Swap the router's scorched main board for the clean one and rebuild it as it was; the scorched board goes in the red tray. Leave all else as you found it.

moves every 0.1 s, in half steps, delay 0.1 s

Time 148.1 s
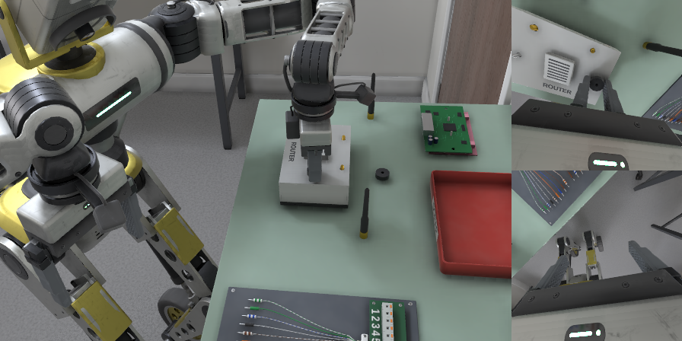C541 R443631361500600500443500418110e382595327 L512665435500600500508500400025e527622505

L500500500500394500500
Re500502500 L500500500500394500500e499492504
L500500500500394500500
L500500500500394500500
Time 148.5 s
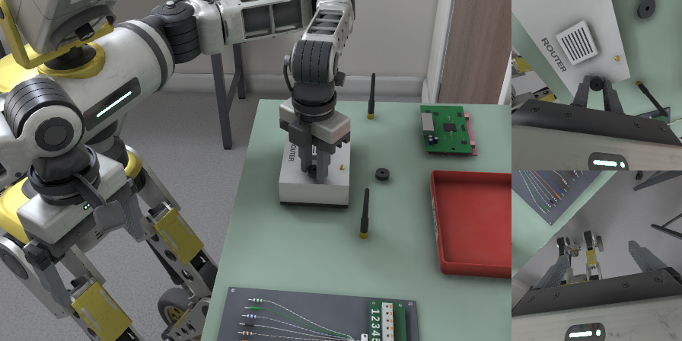C541 R443631361500600500443500418110e382595327 L512665435500600501577500437025e527621505

L500500500500394500500
L500500500500394500500
L500498500500394500500
L500498500500394500500e499490504
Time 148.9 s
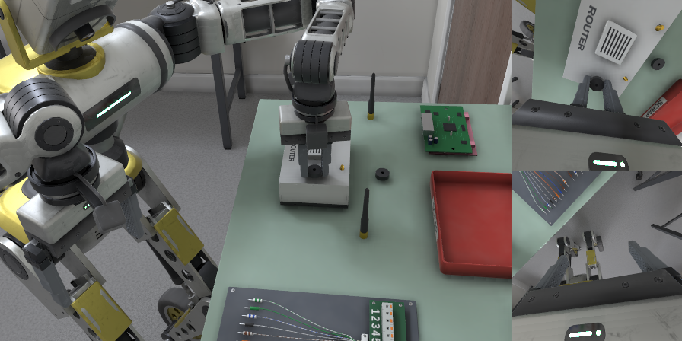C541 R443631361500600500443500418110e382595327 L512665435500600500599500512025e526620505

L500498500500394500500
L500498500500394500500
L500498500500394500500
L500498500500394500500
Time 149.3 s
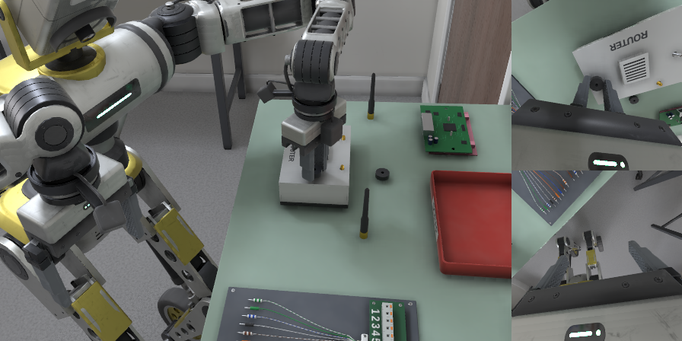C541 R443631361500600500443500418110e382595327 L512665435500600500560500580025e526619505

L500498500500394500500
L500498500500396500500
L500500500500396500500e499488504
L500500500500394500500
